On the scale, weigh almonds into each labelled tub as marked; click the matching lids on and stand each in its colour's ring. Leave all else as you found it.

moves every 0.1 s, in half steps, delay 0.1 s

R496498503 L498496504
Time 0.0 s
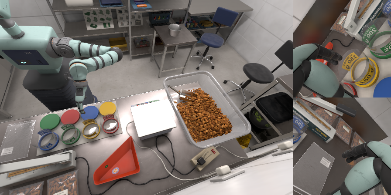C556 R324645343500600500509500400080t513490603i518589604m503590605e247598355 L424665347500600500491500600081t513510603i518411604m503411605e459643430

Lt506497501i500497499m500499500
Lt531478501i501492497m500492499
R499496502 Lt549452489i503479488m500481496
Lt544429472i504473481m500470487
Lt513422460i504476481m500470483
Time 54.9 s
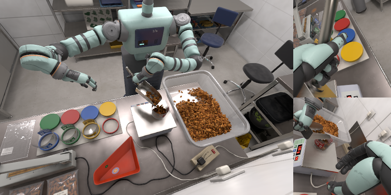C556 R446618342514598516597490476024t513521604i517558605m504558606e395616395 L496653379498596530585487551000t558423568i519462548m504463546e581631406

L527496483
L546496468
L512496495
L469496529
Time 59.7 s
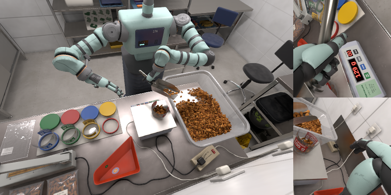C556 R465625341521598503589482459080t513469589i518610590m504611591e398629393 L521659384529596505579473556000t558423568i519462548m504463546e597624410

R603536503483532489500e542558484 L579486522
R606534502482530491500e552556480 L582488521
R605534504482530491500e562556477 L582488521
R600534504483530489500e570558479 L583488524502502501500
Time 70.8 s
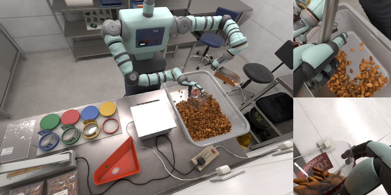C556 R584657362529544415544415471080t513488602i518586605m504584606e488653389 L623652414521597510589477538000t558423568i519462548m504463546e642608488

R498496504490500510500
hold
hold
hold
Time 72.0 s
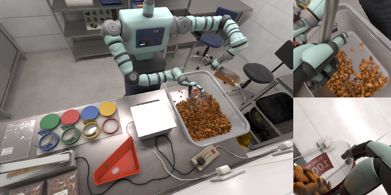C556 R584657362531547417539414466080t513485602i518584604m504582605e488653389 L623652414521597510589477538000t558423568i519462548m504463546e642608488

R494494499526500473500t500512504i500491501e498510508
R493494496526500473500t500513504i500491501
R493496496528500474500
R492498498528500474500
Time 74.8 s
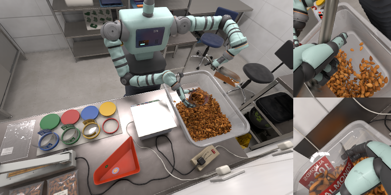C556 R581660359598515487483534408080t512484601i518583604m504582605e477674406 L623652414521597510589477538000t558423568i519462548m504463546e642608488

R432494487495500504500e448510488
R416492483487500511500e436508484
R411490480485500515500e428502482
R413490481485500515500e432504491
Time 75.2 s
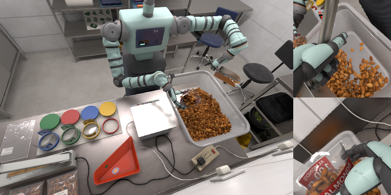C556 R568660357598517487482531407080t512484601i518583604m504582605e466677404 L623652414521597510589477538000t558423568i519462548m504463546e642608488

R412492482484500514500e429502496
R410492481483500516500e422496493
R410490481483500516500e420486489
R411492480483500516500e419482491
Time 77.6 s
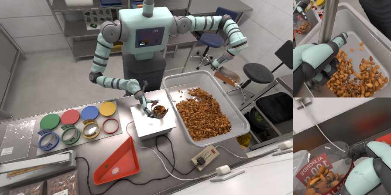C556 R525673346591537479478500403080t512483600i518585604m504584605e425675408 L623652414521597510589477538000t558423568i519462548m504463546e642608488

Rt500493495i500513495m500513496
Rt499490492i500516491m500516493
Rt500491492i500517489m500520488
Ri500512491
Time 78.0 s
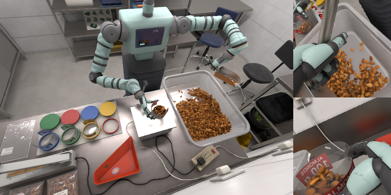C556 R525673346591537479478500403080t512474594i518598598m504597601e425675408 L623652414521597510589477538000t558423568i519462548m504463546e642608488

Rt501496496
R496496503t501499499
R478488507t500501501
R453478511
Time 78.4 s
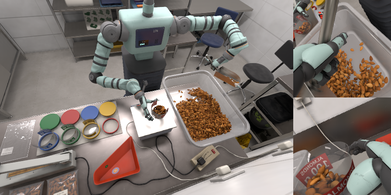C556 R525673347591537479478500403080t513470590i518608591m503608593e425675408 L623652414521597510589477538000t558423568i519462548m504463546e642608488

R441472514
R442470515e443470506
R453450511
R464426508
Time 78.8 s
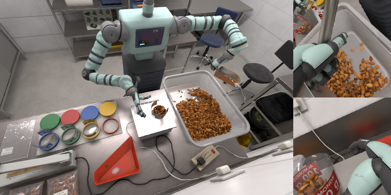C556 R513667349591537479478500403080t513471591i518608591m503608593e414670410 L622652414521597510589477538000t558423568i519462548m504463546e642608488

R475420505497498505500
R484430500493494510500e476444460
R490450497489490517500
R495470493485488524500
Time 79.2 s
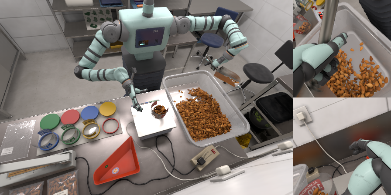C556 R509653350590540480480497402080t513471591i518608591m504608593e408660404 L623652414521597510589477538000t558423568i519462548m504463546e642608488

R498480492481486526500
R498484492481484526500
R498486492483484527500
R498486492483484527500
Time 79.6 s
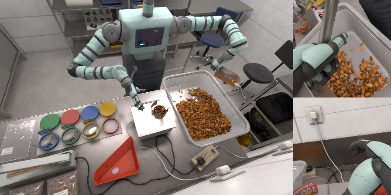C556 R508648348581556483494480402080t513471591i518608591m503608593e405649397 L622652414521597510589477538000t558423568i519462548m504463546e642608488

R498484492483484527500
R498484492483486527500
R499484493481486526500
R499484493481484526500
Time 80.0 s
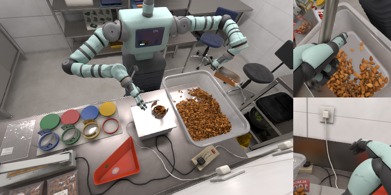C556 R508646345570570484511468406080t513471591i518608591m504608593e403638392 L622652414521597510589477538000t558423568i519462548m504463546e642608488

R499484493483484527500
R499486493483486527500
R499486493483486527500
R499486493483486527500
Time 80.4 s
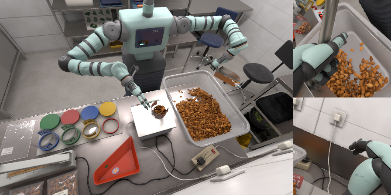C556 R508644343556581481529459413080t513471591i518608591m504608593e404629388 L622652414521597510589477538000t558423568i519462548m504463546e642608488

R498486495481484526500e507460488
R498486495481484526500
R498484495483486527500
R497486494484484526500
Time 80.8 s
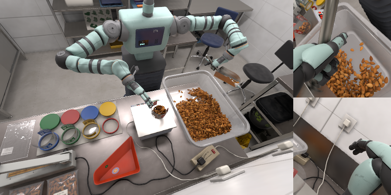C556 R507641341541588475547456424080t513471591i518608591m504608593e405621386 L622652414521597510589477538000t558423568i519462548m504463546e642608488

R480482494490482524500
R461478497496480520500
R435472499503474515500
R413466501510470512500
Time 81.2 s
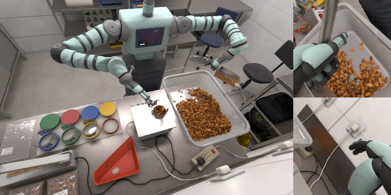C556 R501638340529592475565461435080t513471591i518608591m504608593e403612386 L623652414521597510589477538000t558423568i519462548m504463546e642608488

R400460501515472510500
R395460501516472508500
R395460501516470508500
R398460500518468509500
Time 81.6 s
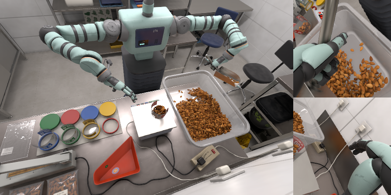C556 R480630340526596490581473447080t513471591i518608591m504608593e393598400 L622652414521597510589477538000t558423568i519462548m504463546e642608488

R399462503519468508500
R399462503519468508500
R408464503516470508500
R425468505513474509500e508538472
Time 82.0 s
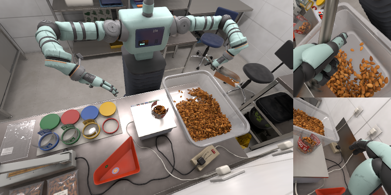C556 R458622340521598507592483465080t513471591i518608591m504608593e390595405 L622652414521597510589477538000t558423568i519462548m504463546e642608488

R434474505511478508500e514580453
R452490501508488506500e513572464
R478500499
hold
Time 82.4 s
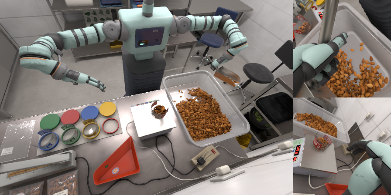C556 R446618341516598515597488477080t513471591i518608591m504608593e392606399 L622652414521597510589477538000t558423568i519462548m504463546e642608488

R500496504502500501500
hold
R500500504
Re503510495
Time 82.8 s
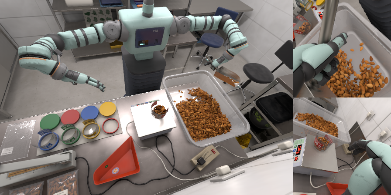C556 R446618341515598516597489477080t513471591i518608591m504608593e392607399 L622652414521597510589477538000t558423568i519462548m504463546e642608488

R501498503e508528486 Le501502498
R499498502e513542480
R496498503e513540484
R496500503e507520490
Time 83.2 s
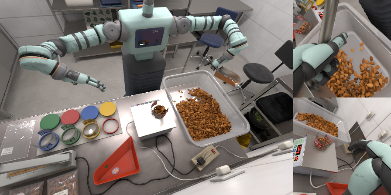C556 R446618341515598516597489477080t513471591i518608591m504608593e394612397 L622652414521597510589477538000t558423568i519462548m504463546e642608488

Re505508496
hold
hold
hold
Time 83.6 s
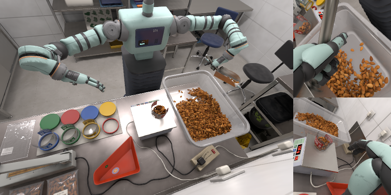C556 R446618341515598516597489477080t513471591i518608591m504608593e395615395 L622652414521597510589477538000t558423568i519462548m504463546e642608488

hold
hold
R501496503
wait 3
Rt500501501i500498502
Rt500505504i500494506m500496503
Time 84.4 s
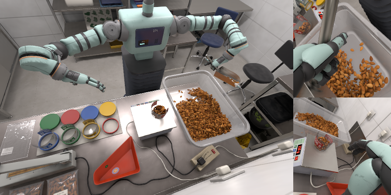C556 R446618341515598516597489477080t513471591i518608591m504608593e395615395 L622652414521597510589477538000t558423568i519462548m504463546e642608488

Rt501511508i500485511m500491507
Rt499516510i500485510m500488509
Rt500514508i500490506m500486509
Rt502509505i500492504
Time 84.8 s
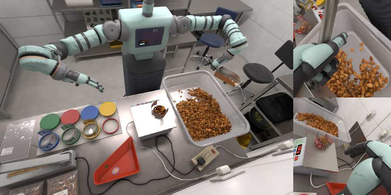C556 R446618341515598516597489477080t512482600i518595602m504599600e395615395 L622652414521597510589477538000t558423568i519462548m504463546e642608488

Ri500496502m500492504
Rt501502501m500496502
Rt499503501i500495502m500496501
Rt498507501i500490501m500492500
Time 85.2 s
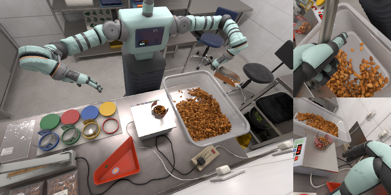C556 R446618341515598516597489477080t514489603i518590604m504590605e395615395 L622652414521597510589477538000t558423568i519462548m504463546e642608488

Rt499512501i500488501m500488500
Rt499513501i500489500m500488500
Rt500513500i500490500m500488500
Rt500512500i500489500m500488500
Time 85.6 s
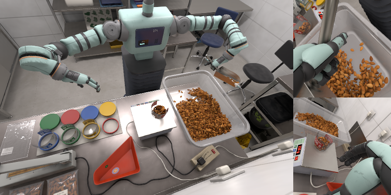C556 R446618341515598516597489477066t513499605i518577605m504579605e395615395 L622652414521597510589477538000t558423568i519462548m504463546e642608488

Rt500511500i500488500m500488500
Rt500511500i500489500m500488500
Rt500510500i500495500m500490500
Rt500504500i500495500m500495500
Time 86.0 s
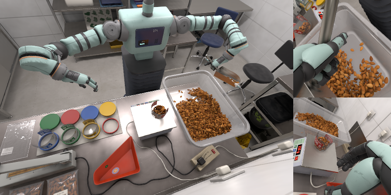C556 R446618341515598516597489477037t513514605i518563606m504564605e395615395 L622652414521597510589477538000t558423568i519462548m504463546e642608488

Rt500503500i500496500m500497500
Rt500499500i500498500m500499500
Rt500505499i500496499m500498499
Rt500502500i500499500m500499500
Rt500505499i500497499m500499500
Rt500499500i500501500m500500501
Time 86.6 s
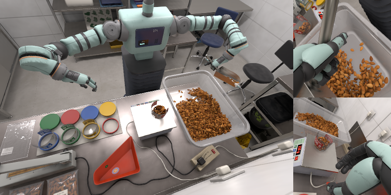C556 R446618341515598516597489477026t513520604i518558605m504559605e395615395 L622652414521597510589477538000t558423568i519462548m504463546e642608488

Rt500500501
Rt500499500
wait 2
L502516501492500494500
L502542501482500483500
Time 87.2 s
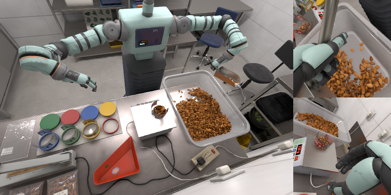C556 R446618341515598516597489477026t513520604i518558605m504559606e395615395 L622653414522597509589476539000t558423568i519462548m504463546e642608488

L494550499477500479500
L480546494478500482500e500528516
L453528486486498488500e502538492
L423508479493496496500
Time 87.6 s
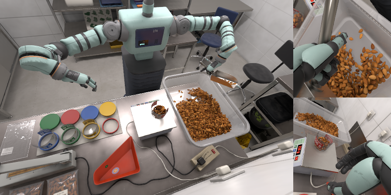C556 R446618341515598516597489477026t513520604i518558605m504559606e395615395 L621662412534594497586471542000t558423568i519462548m504463546e641612492

L408496473
L403494473500498500500
L402494475500496500500
L404496476497496501500
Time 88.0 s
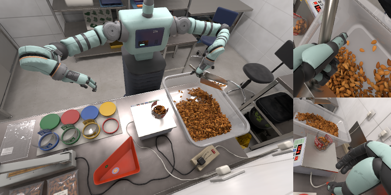C556 R446618341515598517597489477026t513520604i518558605m504559606e395615395 L600664406536593496584470545000t558423568i519462548m504463546e642620481

L404496476499496502500
L404494476499496502500e475534403
L404494476e465528400
L406496477499496502500e460520401
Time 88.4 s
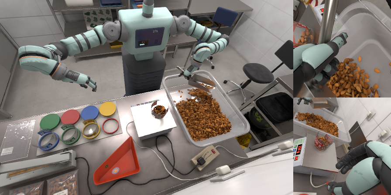C556 R446618341515598516597489477026t513520604i518558605m504559606e395615395 L579663400536593496582470548000t558423568i519462548m504463546e639627460

L406498477e451514401
L404496476499496502500e444510405
L406494477e437506410
L406494477499496502500e432502416
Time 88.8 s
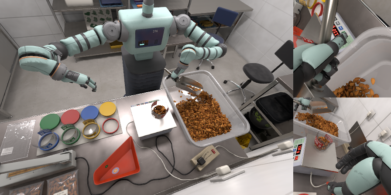C556 R446618341515598516597489477026t513520604i518558605m504559606e395615395 L561663395536593498581470550000t558423568i519462548m504463546e628630438

L406496477499496502500e426500422
L407496475497496501500e422498429
L407496475497496501500e419498436
L408496476499496502500e417496444
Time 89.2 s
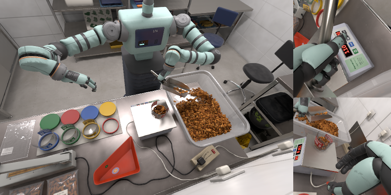C556 R446618341515598517597489477026t513520604i518558605m504559606e395615395 L537663388537593498579470553000t558423568i519462548m504463546e612629420

L406496477499496502500e413496451
L407496475499496502500e411496459
L407494475e410496468
L408496476498496504500e409496474
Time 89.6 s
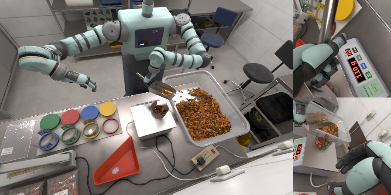C556 R446618341515598517597489477026t513520604i518558605m504559606e395615395 L516663382537593500578469555000t558423568i519462548m504463546e592627408

L418494479502496505500e421500483
L431492481504498509500
R503496504 L456486488510498519500
L486482497517498527500
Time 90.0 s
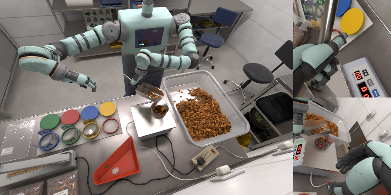C556 R445618341515598517597489477026t513520604i518558605m504559606e395615395 L499662378535594502577470556000t558423568i519462548m504463546e574626404

L504486500514500521500
L506492501506500510500
hold
hold
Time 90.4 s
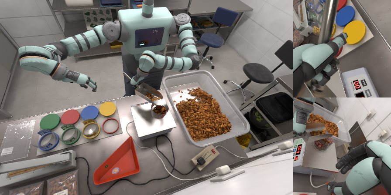C556 R446618341515598517597489477026t513520604i518558605m504559606e395615395 L497660377521597512581476554000t558423568i519462548m504463546e575629405

hold
hold
L505496503
L507498504
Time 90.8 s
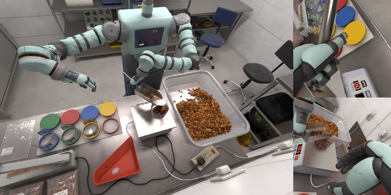C556 R445618341515598517597489477026t513520604i518558605m504559606e395615395 L497660377521597512581476554000t558423568i519462548m504463546e575629405

L505498503
hold
hold
hold
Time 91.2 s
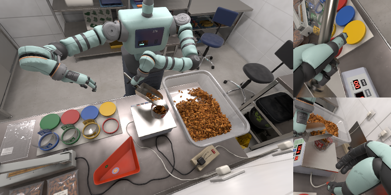C556 R446618341515598517597489477026t513520604i518558605m504559606e395615395 L498661377521597512581476554000t558423568i519462548m504463546e576629405

L507482499508500511500
L511468497516500525500
L514464494521500529500
L513464493521500529500
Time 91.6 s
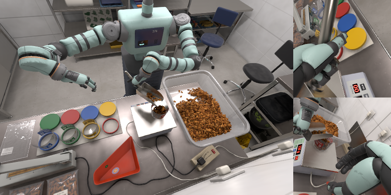C556 R445618341515598516597489477026t513520604i518558605m504559606e395615395 L498657377510597520583481552000t558423568i519462548m504463546e579630406

L512464495519498528500
L509466496518498526500
L502478501512500516500
L494492508
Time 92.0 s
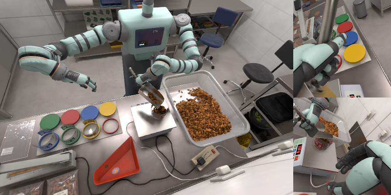C556 R446618341515598517597489477026t513520604i518558605m504559606e395615395 L500650376492594533585490551000t558423568i519462548m504463546e582633407

L483498518
L483496518
L515496492e501506503
L546496470
